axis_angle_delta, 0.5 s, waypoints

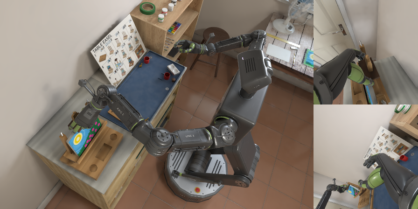R 445 -229 290, 26 94 23, 97 -25 -6, 51, tips 15 14 124, 23 79 125, 6 79 125, -10 40 66, -21 39 60. L 639 467 298, 46 1 -89, 6 -100 2, 80, tips 13 -1 126, 25 -96 126, 3 -96 126, -10 -40 66, -22 -39 59. Base. Camera 162 795 1276, 18 -51 -84, -88 -47 10

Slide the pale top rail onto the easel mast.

right position: -0.1 0.1 0.0; rotation: -0.39 -0.91 -0.10 0.1; thumb: 0.0 0.0 0.0; index: 0.0 0.0 0.0; ring: 0.0 0.0 0.0; little: 0.0 0.0 0.0
left position: -1.9 0.1 3.4; rotation: -1.00 0.04 0.03 0.3; gripper: 8.8; thumb: 0.2 0.5 -0.1; index: -0.1 -0.4 -0.1; middle: 0.2 -0.4 -0.1; ring: 0.0 0.0 0.0; little: 0.0 0.0 0.0
base: 0.0 0.0 0.0
